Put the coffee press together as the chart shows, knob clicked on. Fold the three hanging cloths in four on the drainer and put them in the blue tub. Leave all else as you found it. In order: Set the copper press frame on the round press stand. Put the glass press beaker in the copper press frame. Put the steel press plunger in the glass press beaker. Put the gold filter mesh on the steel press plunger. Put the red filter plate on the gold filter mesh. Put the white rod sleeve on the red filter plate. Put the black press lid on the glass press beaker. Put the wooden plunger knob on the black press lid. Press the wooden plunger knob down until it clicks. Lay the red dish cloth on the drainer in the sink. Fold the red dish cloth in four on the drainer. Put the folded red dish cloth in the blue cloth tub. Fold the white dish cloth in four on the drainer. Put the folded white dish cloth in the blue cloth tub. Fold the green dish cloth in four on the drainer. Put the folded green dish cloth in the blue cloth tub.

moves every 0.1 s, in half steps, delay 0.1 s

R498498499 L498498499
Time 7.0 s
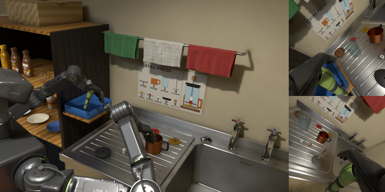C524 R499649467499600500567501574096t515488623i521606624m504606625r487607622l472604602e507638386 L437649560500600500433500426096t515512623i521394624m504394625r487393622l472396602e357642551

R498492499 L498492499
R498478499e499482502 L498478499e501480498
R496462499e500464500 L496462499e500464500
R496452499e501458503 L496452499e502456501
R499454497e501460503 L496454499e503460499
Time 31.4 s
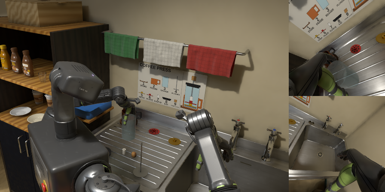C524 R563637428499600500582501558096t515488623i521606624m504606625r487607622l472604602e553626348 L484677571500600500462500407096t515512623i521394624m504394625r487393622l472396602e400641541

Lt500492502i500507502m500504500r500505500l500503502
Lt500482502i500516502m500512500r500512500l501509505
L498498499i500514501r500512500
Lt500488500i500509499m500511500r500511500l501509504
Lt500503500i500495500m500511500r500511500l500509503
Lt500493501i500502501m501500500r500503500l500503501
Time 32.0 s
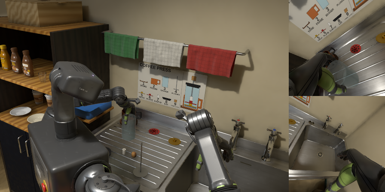C524 R563637428499600500582501558096t515488623i521606624m504606625r487607622l472604602e553626348 L484677571500600500462500407078t515500624i521407625m504406625r487409622l473407608e400641541

Lt500482501i500507501m501500500
Lt500473500i500512501m500501500
Lt501479500m500505500r500501500
Lm500506500r500504500
hold
hold
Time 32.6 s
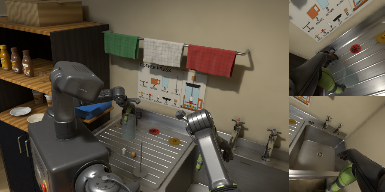C524 R563637428499600500582501558096t515488623i521606624m504606625r487607622l472604602e553626348 L484677571500600500462500407077t515497625i522406626m504405626r487411622l473409608e400641541

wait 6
L499478497
L499458497
L499442497
L499434497502498501500
L499428497
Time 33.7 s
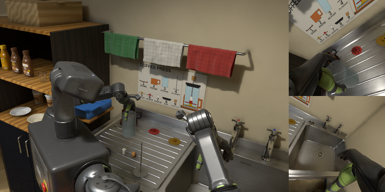C524 R563637428499600500582501558096t515488623i521606624m504606625r487607622l472604602e553626348 L484668571500600500463500407077t516497625i522406626m504405626r487411622l473409608e402639542

L498424499500498500500
L499424504500496500500e521478506
L498428512e526476506
L498442532500494500500e522482504
L497460552500492500500i499511501r501502500
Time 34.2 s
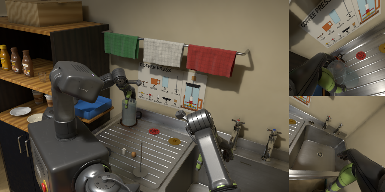C524 R563637428499600500582501558096t515488623i521606624m504606625r487607622l472604602e553626347 L484649574500600500465500406077t516497625i522406626m504405626r487411622l473409608e408633544

L494478564502492501500
L493490568503492499500
L493496568503492499500
L495496569502492501500
L495496569500490500500
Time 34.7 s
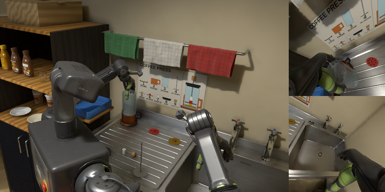C524 R563637428499600500582501558096t515488623i521606624m504606625r487607622l472604602e553626347 L483645593500600500473500404077t516497625i521406626m504405626r487411622l473409608e414631544

L495496569501490498500
L495498569503492499500
L494500564504492500500
L495506552502494501500
L496512537502496501500
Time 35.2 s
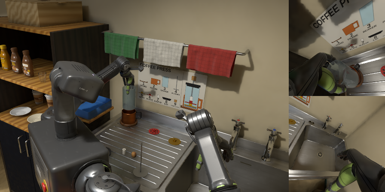C524 R563637428499600500582501558096t515488623i521606624m504606625r487607622l472604602e553626347 L482646612500600500481500402077t516497625i521406626m504405626r487411622l473409608e423628544

L499518519
L499518504
L497510497
hold
hold
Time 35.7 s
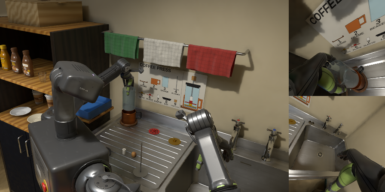C524 R563637428499600500582501558096t515488623i521606624m504606625r487607622l472604602e553626347 L481651616500600500482500402077t516497625i521406626m504405626r487411622l473409608e424630544

Lt499481500
hold
hold
L501496496
hold
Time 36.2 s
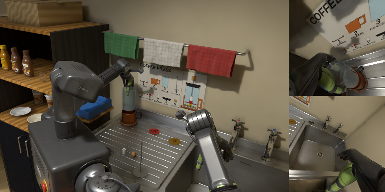C524 R563637428499600500582501558096t515488623i521606624m504606625r487607622l472604602e553626347 L481651616500600500482500402077t515497625i521406626m504405626r487411622l473409608e424630544

L500494496
hold
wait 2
L500504496t501481500r501503500
L500512496
L500514496
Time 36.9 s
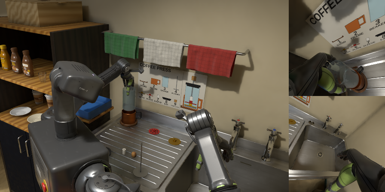C524 R563637428499600500582501558096t515488623i521606624m504606625r487607622l472604602e553626347 L482652615500600500482500402077t515497625i521406626m504405626r488411622l473409608e423631544

L500514496
L500514496
L499514497
L499514497
L499514497
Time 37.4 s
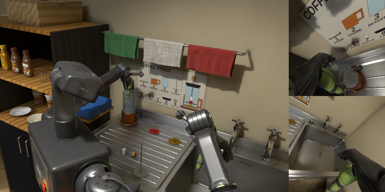C524 R563637428499600500582501558096t515488623i521606624m504606625r487607622l472604602e553626347 L482657615500600500482500402077t515497625i521406626m504405626r488411622l473409608e422633544

L499514497e497500501
L499514497
hold
L500498496
hold
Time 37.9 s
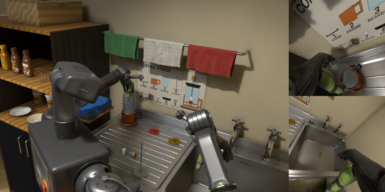C524 R563637428499600500582501558096t515488623i521606624m504606625r487607622l472604602e553626348 L482660615500600500482500402077t515497625i521406626m504405626r488411622l473409608e421634544

hold
L499510497
L499522497
L499528497
L497526497
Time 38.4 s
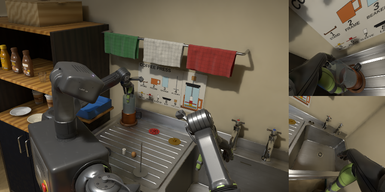C524 R563637428499600500582501558096t515488623i521606624m504606625r487607622l472604602e553626348 L482665615500600500482500402077t515497625i521406626m504405626r488411622l473409608e420636544

L497524497
L499522497
L499520497
L499516497
L499510497
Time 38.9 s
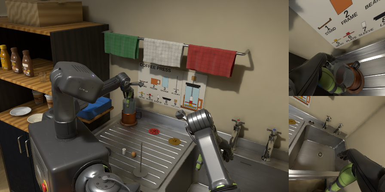C524 R563637428499600500582501558096t515488623i521606624m504606625r487607622l472604602e553626348 L482672615500600500482500402077t515497625i521406626m504405626r488411622l473409608e419639543

L499506497
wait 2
L499498497t501486500i499509501m499504500r500502500
Lt500495500i500503500m500501500r500501500
Lt500501500i500499500m500499500r500499500l500499500
Lt500503500i500497500m500497500r500496500l500498499
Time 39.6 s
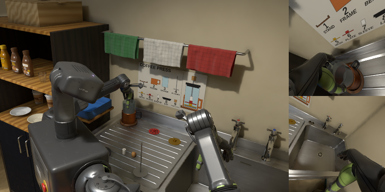C524 R563637428499600500582501558096t515488623i521606624m504606625r487607622l472604602e553626348 L481673615500600500482500402079t515499625i521405626m504404626r487410622l472408608e419640543

Lt500505500i500496500m500495500r500494500l500495498
Lt500512499i500491499m500490500r500487500l500488494
hold
Lr500492500
Lr500496500
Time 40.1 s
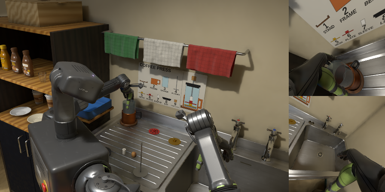C524 R563637428499600500582501558096t515488623i521606624m504606625r487607622l472604602e553626348 L482673615500600500482500402096t515511623i521395624m504394626r487395622l472396602e419640543

Lt500501500
Lr500499500
Li500499500
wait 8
L499480497
L499462497
L500448496
